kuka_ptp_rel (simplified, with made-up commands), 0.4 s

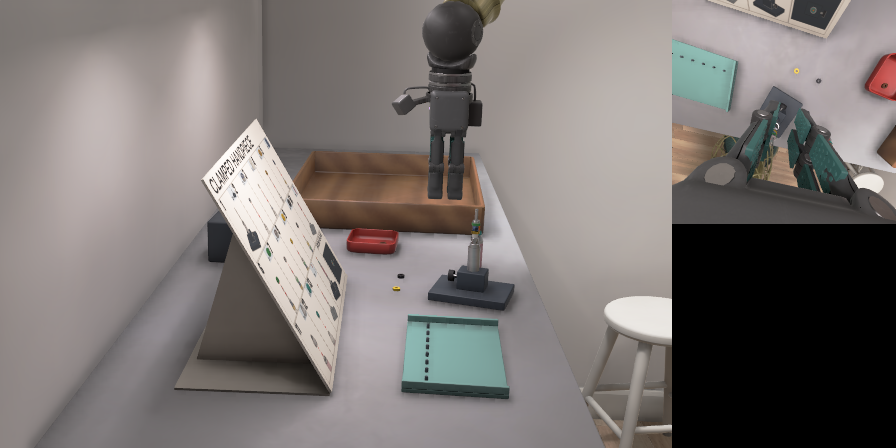R joints 145 46 22 118 -65 -58 60, 635 -335 180, 0 0 -100, -30 -95 1, 23. Torso joints 646. Camera 1080 918 497, -21 -94 -28, -98 21 2

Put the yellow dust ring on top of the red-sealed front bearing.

PTP_REL {A1 -6.23, A2 -2.34, A3 -0.90, A4 -8.84, A5 2.32, A6 2.97, A7 7.98}
